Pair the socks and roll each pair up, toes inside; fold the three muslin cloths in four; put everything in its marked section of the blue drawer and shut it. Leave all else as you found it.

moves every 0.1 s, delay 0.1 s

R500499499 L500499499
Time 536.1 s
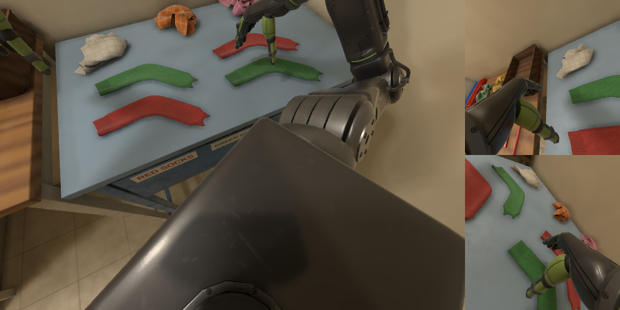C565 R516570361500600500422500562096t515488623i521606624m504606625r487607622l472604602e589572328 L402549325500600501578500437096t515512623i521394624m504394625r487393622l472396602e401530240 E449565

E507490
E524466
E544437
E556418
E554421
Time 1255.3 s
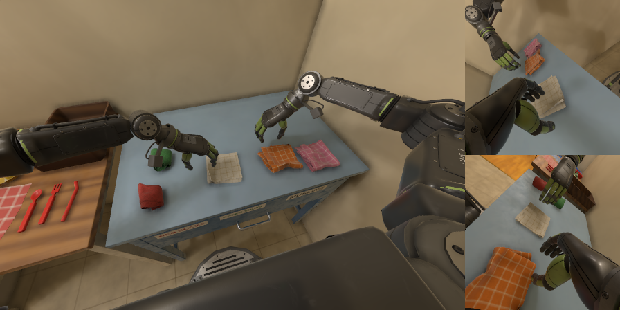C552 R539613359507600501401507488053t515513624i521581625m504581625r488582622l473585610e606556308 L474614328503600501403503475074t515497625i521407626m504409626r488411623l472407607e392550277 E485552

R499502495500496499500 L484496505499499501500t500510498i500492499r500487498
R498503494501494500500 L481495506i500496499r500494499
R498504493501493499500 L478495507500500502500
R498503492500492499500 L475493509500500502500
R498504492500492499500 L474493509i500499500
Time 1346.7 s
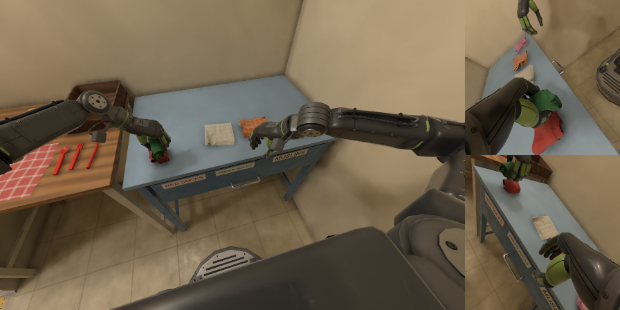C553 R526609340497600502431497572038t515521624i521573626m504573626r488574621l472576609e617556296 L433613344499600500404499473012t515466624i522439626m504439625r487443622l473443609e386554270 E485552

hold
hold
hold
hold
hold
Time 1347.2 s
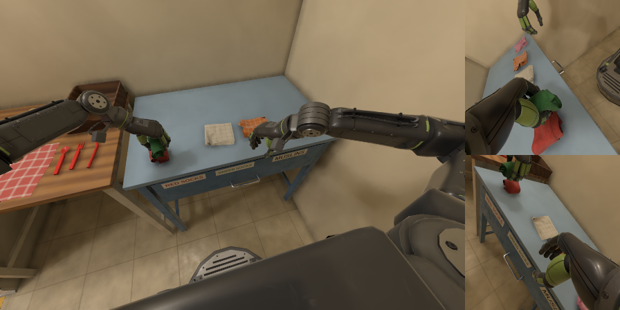C552 R526609340497600502431497572038t515521624i521573626m504573626r488574621l472576609e616556296 L433613344499600500404499473012t515466624i522439626m504439625r487443622l473443609e387554271 E485552

hold
hold
R500501499501501500500i500499500m500499500r500497500l500497500
R500503498501502501500t501510498i500494499m500497499
R500507496502503502500t500503500i500497500m500497500
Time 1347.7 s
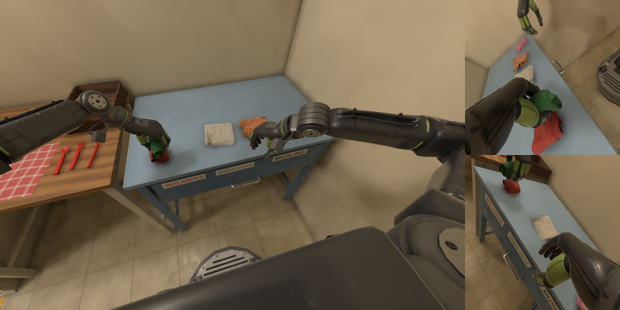C552 R526609340497600503431496573038t515521624i521573626m504573626r488573621l472575609e616556297 L433613344499600500404499473012t515466624i522439626m504439625r487443622l473443609e386554271 E485552

R500510496503504502500t501514498i500492499m500496499
R500514495504505503500t499497501i500501500m500501500
R499517494506507504500t499497501m500499500
R499521493507509504500m500500501
R498524492507509505500m500499500
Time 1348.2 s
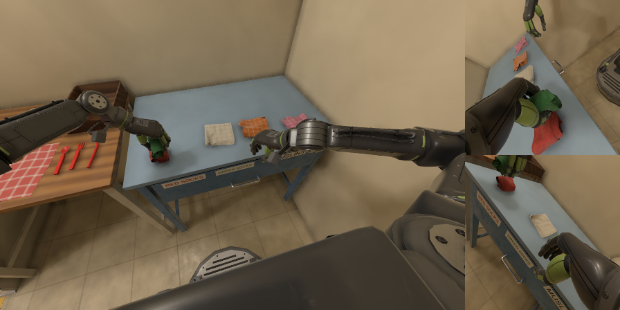C552 R526616339493599510438488578028t515526624i521569625m504571625r488571621l472573609e618560294 L433613344499600500404500473012t515466624i522439626m504439625r487443622l473443609e386554271 E485552

R497527492508509506500t500499500
R497529492510510506500
R496530492510510505500
R496530493510510505500e489530501
R495531494511509505500e486532501
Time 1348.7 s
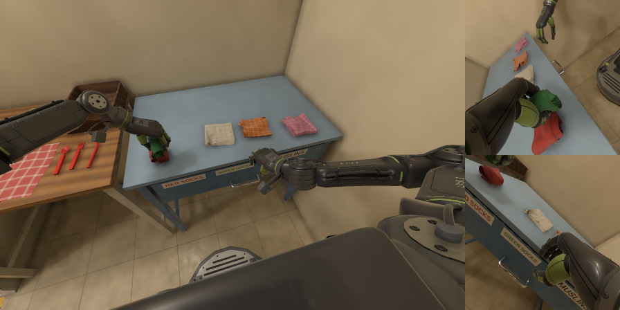C552 R524634335486595528456469584031t515524624i521570625m504570625r488571621l472573609e614575293 L433613344499600501404499473012t515466624i522439626m504439625r487443622l473443609e386554271 E485552

R494531495511508505500e484534499
R493532496510507505500e483535497
R493533497510507504500e481534496
R494532498509506503500e481531496
R494530500508505503500e481528495
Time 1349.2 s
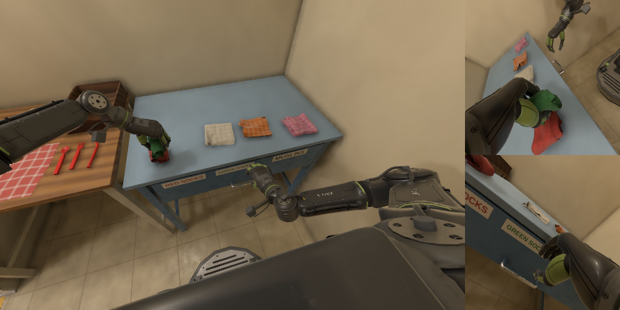C552 R522650334484587546470451582031t515524624i521570625m504570625r488571621l472573609e607590292 L433613344499600500404500473012t515466624i522439626m504439625r487443622l473443609e387554271 E485552

R495527501507504502500e483524496
R496523502506503502500e484519497
R497519502505502501500
R497514502503501501500
R498510501502501501500
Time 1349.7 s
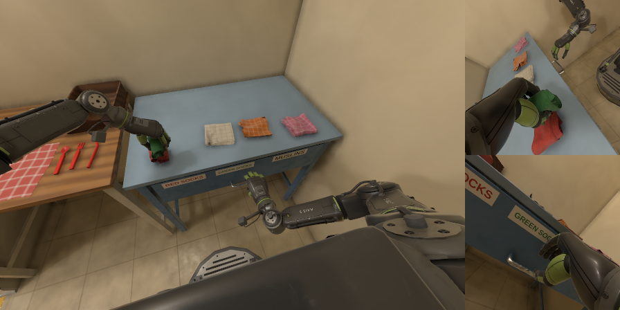C552 R519665335484580558478440577031t515524624i521570625m504570625r488571621l472573609e597603289 L433613344499600501404500473012t515466624i522439626m504439625r487443622l473443609e387554271 E485552

R499506501
R500502500501500500500
hold
R500499499
hold
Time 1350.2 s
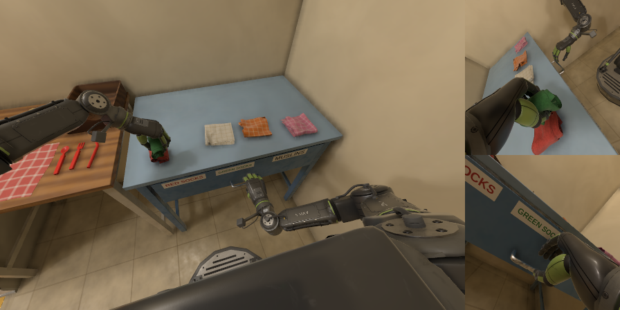C552 R518667336483579559479438576031t515524624i521570625m504570625r488571621l472573609e596604289 L433613344499600500404500473012t515466624i522439626m504439625r487443622l473443609e387554271 E485552

hold
R500500500
hold
R500501500
R499503501
R499504502
R500504502
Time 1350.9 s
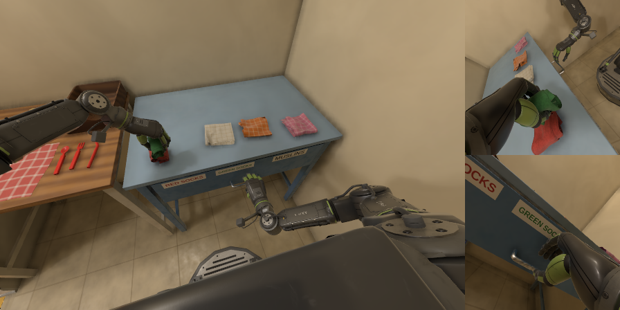C552 R518669336483579559479438576031t515524624i521570625m504570625r488571621l472573609e596605289 L433613344499600500404500473012t515466624i522439626m504439625r487443622l473443609e387554271 E485552

R500504502
R499504502
R499504502
R499504501
R500504501
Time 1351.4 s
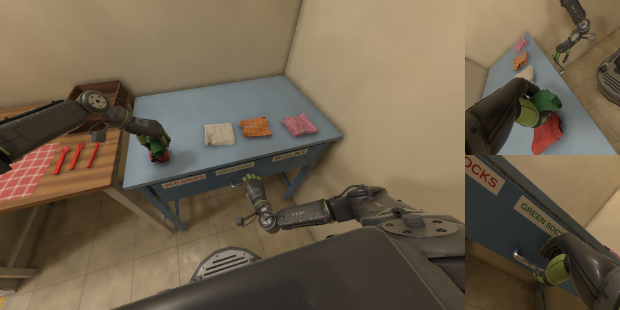C552 R518671338483579559479438576031t515524624i521570625m504570625r488571621l472573609e594606289 L433613344499600500404500473012t515466624i522439626m504439625r487443622l473443609e387554271 E485552

R500504502
R499503502
R499503502
R499504503
R499504503
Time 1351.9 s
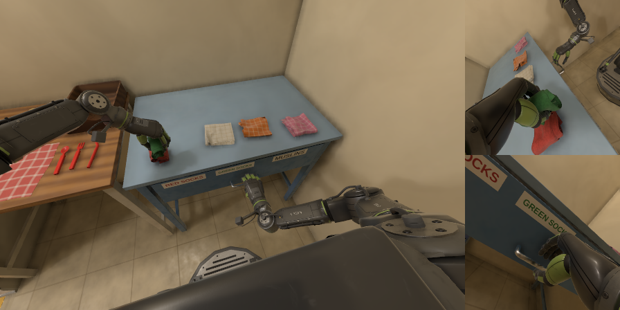C552 R517674339483579559479438576031t515524624i521570625m504570625r488571621l472573609e592607289 L433613344499600501404500473012t515466624i522439626m504439625r487443622l473443609e387554271 E485552

R500504502
R500503502
R499504502
R499504503
R499504502
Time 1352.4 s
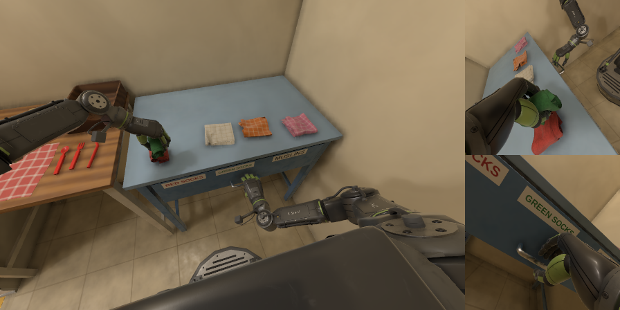C552 R517677341483579559479438576031t515524624i521570625m504570625r488571621l472573609e590608289 L433613344499600501404500473012t515466624i522439626m504439625r487443622l473443609e387554271 E485552

R499503502
R499503502
R500503503
R500503503
R499502502
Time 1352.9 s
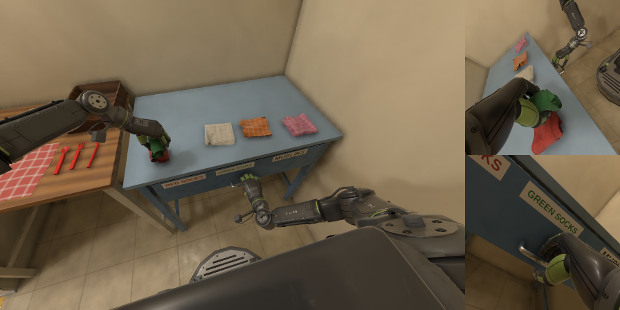C552 R516679343483579559479438576031t515524624i521570625m504569625r488571621l472573609e589609289 L433613344499600501404500473012t515466624i522439626m504439625r487443622l473443609e387554271 E485552

R499501501
R500501501m500502501
Rm500503501
R500500501
Rm500504501e498498504
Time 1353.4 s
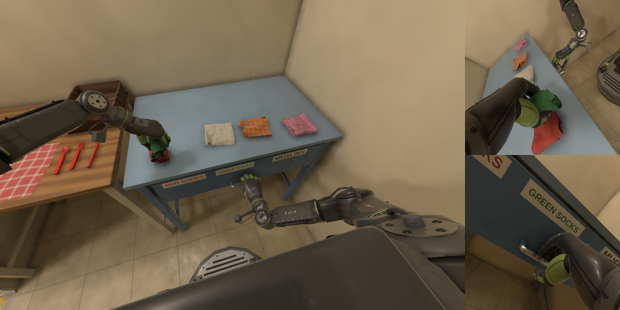C552 R516680343483579560479438576030t515524624i521570625m504568625r488571621l472573609e588610290 L433613345499600501404500473012t515466624i522439626m504439625r487443622l473443609e387554271 E485552

hold
hold
Rt500505500i500496500m500497501r500496500l500495500
hold
Rt500505500i500496500m500496500r500496500l500495500
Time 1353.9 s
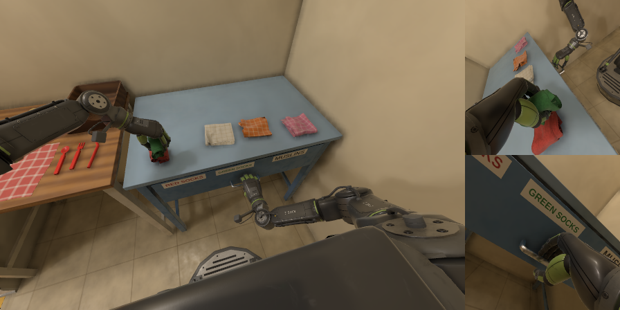C552 R516680343483578560479438576026t515526624i521568625m504567625r488569621l472570609e588610290 L433613345499600501404500473012t515466624i522439626m504439625r487443622l473443609e387554271 E485552

Rt500505500i500496500m500495500r500496500l500495500
Rt500504500i500496500m500495500r500496500l500495500
Rt500504500i500496500m500495500r500496500l500495500
Rt500504500i500496500m500495500r500496500l500495500
Rt500504500i500496500m500495500r500496500l500495500
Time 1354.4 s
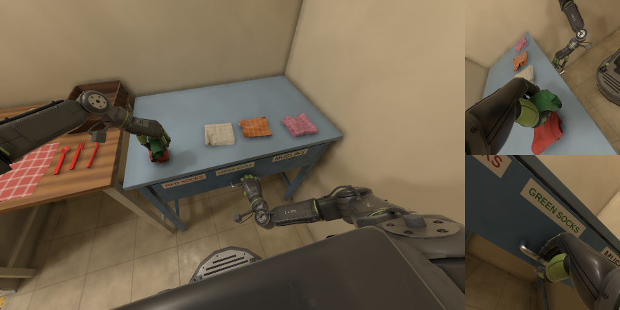C552 R516680343483579559479438576013t515533624i521562625m504559625r488563621l472562609e588609290 L433613344499600500404500473012t515466624i522439626m504439625r487443622l473443609e387554271 E485552

Rt500504500i500496500m500495500r500496500l500495500
Rt500505500i500496500m500494500r500496500l500498500
Rt500505500i500496500m500495500r500496500l501500500
Rt500505500i500495500r500496500
Rt500500499i500495500r500496500
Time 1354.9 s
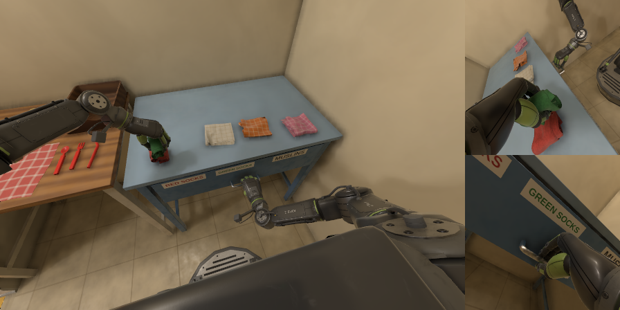C552 R516680343483579559478438576000t515539625i521555625m504551626r488556621l472560610e588609290 L433613344499600501404500473012t515466624i522439626m504439625r487443622l473443609e387554271 E485552

Rt500499500i500495500r500496500
Rt501514495i500495497m500496498r500499499l500499500
Rt503530487i499487494m500492496r500497499l500498499
Rt506542475i499481488m501489493r500495498l500497499
Ri499480489
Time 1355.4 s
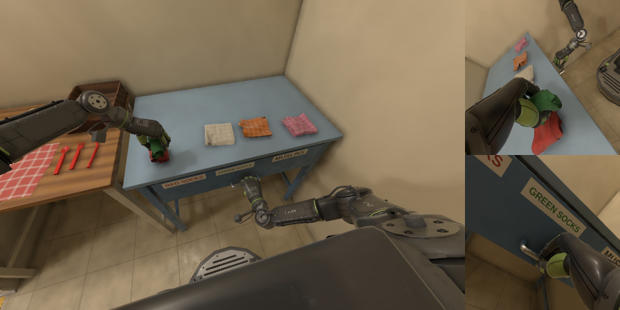C552 R516681343483579559478439576000t515543623i520552624m503548624r487554621l472560609e588609290 L433613344499600500404500473012t515466624i522439626m504439625r487443622l473443609e387554271 E485552

Rr501494498l501496499
Rt507537477m503492495l501495499
hold
Rm502492496r501494497
hold
hold
Rr501495498
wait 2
Rt507538476l501497499
R501496497
R501496496
R502496493
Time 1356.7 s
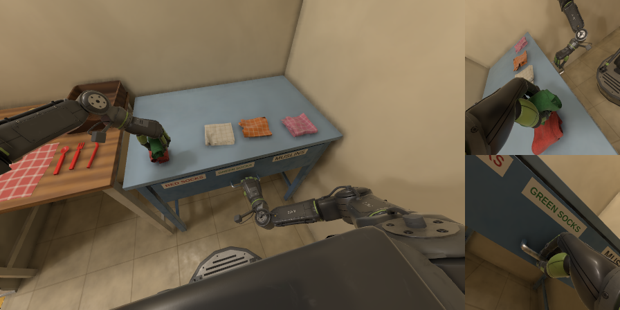C552 R516681343483579559478438576000t515544623i520552624m503547624r488552621l472561609e588609290 L433613344499600500404500473012t515466624i522439626m504439625r487443622l473443609e387554270 E485552

R502496490
R503496487l500497499
R504496485
R504496483 L500498498
R504496482
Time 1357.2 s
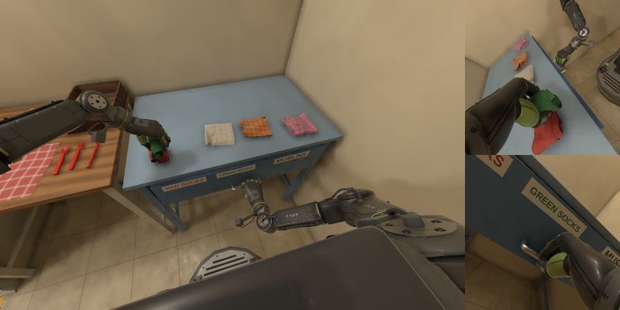C553 R517681339483579559478438576000t514544623i520552624m502547624r488552622l472561609e589610288 L433613344499600500404500473012t515466624i522439626m504439625r487443622l473443609e387553270 E485552

R505496481
R505496480
R505496479
R505496479
R505496478
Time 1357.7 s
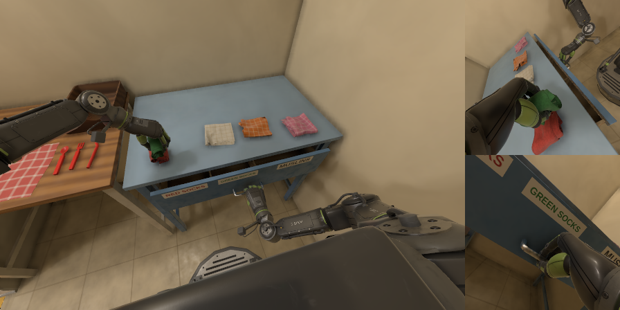C553 R520681331483579559478438576000t514544623i520552624m502547624r488552622l472561609e592610285 L433613344499600500404500473012t515466624i522439626m504439625r487443622l473443609e386553270 E485552

R505496478
R505496478
R504496478
R504496478
R504496477
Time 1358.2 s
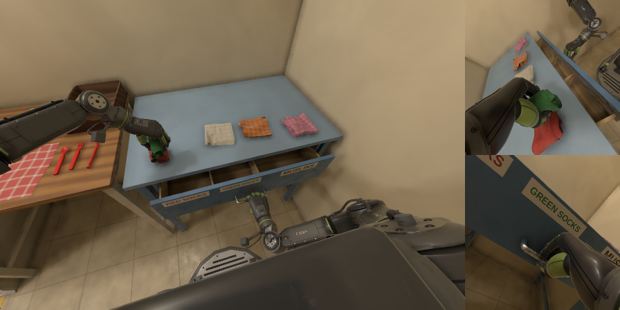C552 R522681322483579560478438575000t514544623i520552624m502547624r488552622l472561609e594611281 L433613344499600500404499473012t515466624i522439626m504439625r487443622l473443609e386553270 E485552

R504496477
R504496477
R504496478
R504496477
R503496477
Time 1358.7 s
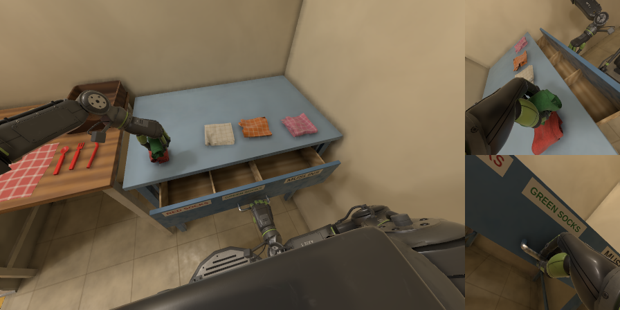C552 R525681313483579560478438575000t514544623i520552624m502547624r488553622l472561609e596611277 L433613344499600500404499473012t515466624i522439626m504439625r487443622l473443609e386553270 E485552

R503496477
R503496477
R503496476
R503495476499501501500
R503495477
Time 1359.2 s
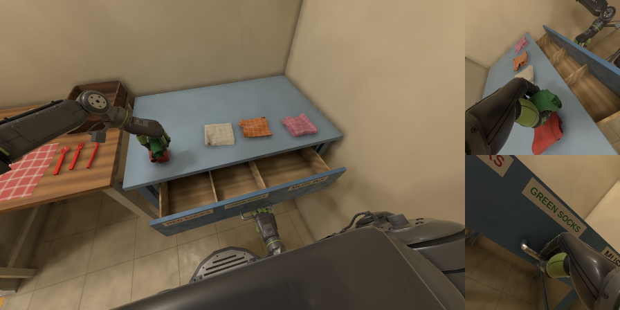C552 R527681304483579560478438575000t514544623i520552624m502547624r488553622l472561609e598612273 L433613344499600500404499473012t515466624i522439626m504439625r487443622l473443609e386554270 E485552

R502496477
R502496478500501500500
R502496478
R502496480
R501496481500500501500
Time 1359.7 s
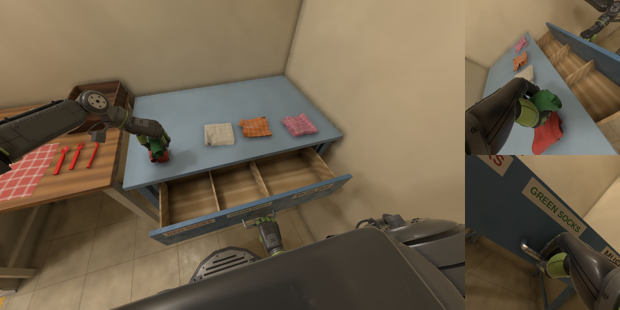C552 R530681296484579560478438575000t514544623i520552624m502547624r487553622l472561609e599613268 L433613344499600500404499473012t515466624i522439626m504439625r487443622l473443609e386554270 E485552

R501496482
R501496482
R500496484
R499496486
R499496487
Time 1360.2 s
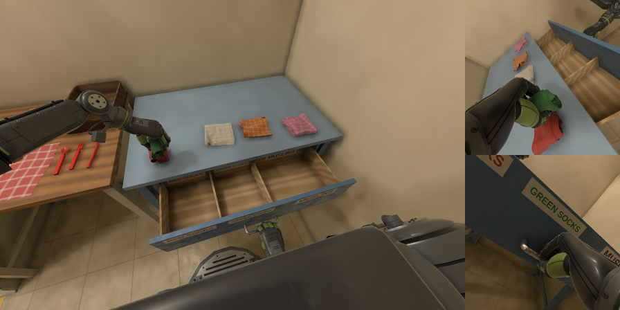C552 R531681291483578560478438575000t514544623i520552624m502547624r487553622l472561609e599613266 L433613344499600500404499473012t515466624i522439626m504439625r487443622l473443609e386554270 E485552

R499496488
R499496489
hold
hold
hold
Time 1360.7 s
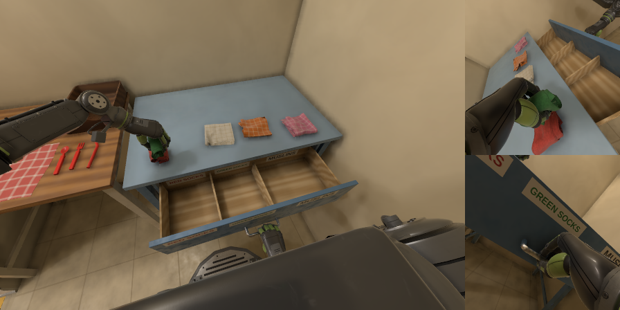C552 R531681289483578560478438575000t514544623i520552624m502547624r487553622l472561609e600613265 L433613344499600500404499473012t515466624i522439626m504439625r487443622l473443609e386554271 E485552

R498496492
R498496490
R499496488
R499496487
R499496487
R499496487
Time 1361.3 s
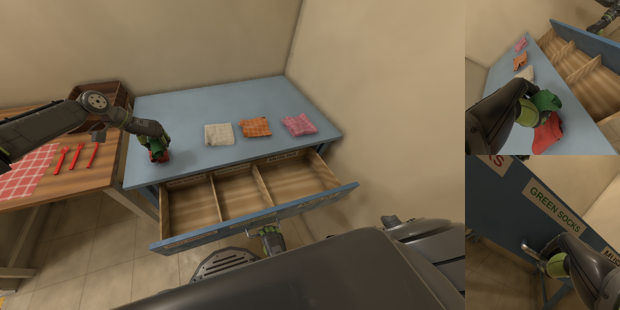C552 R532681287483578560478438575000t514544623i520552624m502547624r487553622l472561609e600613264 L433613344499600500404499473012t515466624i522439626m504439625r487443622l473443609e386554271 E485552

R499496487
R499496487
R499496487
R499496487
R499496487
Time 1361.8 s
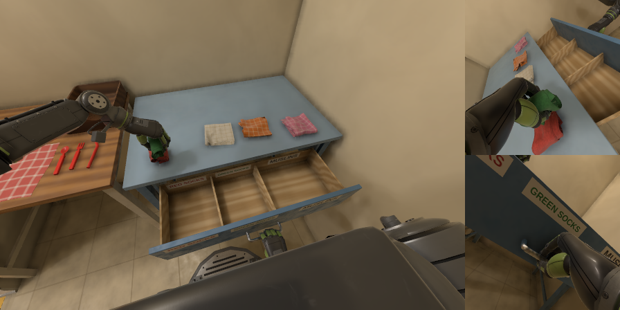C552 R533681284483578560478438575000t514544623i520552624m502547624r487553622l472561609e600613262 L433613344499600500404499473012t515466624i522439626m504439625r487443622l473443609e386554271 E485552

R499496487
R499496487
R499496487
R499496487
R499496487
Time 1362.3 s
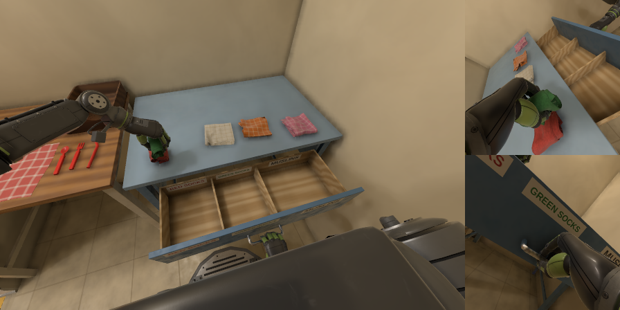C552 R534681281483578560478438575000t514544623i520552624m502547624r487553622l472561609e600613261 L433613344499600500404499473012t515466624i522439626m504439625r487443622l473443609e386554271 E485552

R499496487
R499496487
R499496487
R499496487
R499496485l501497500
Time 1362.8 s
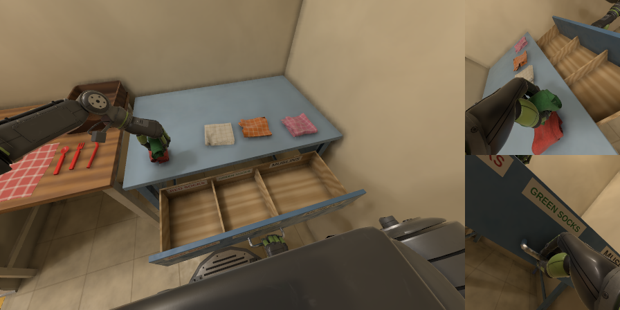C552 R534681279483578560478437575000t514545623i520552624m502547624r487553622l472562609e600614260 L433613344499600500404499473012t515466624i522439626m504439625r487443622l473443609e386554270 E485552

R500499499500500500500
hold
Rl501496499
Rl501496499
R500497497
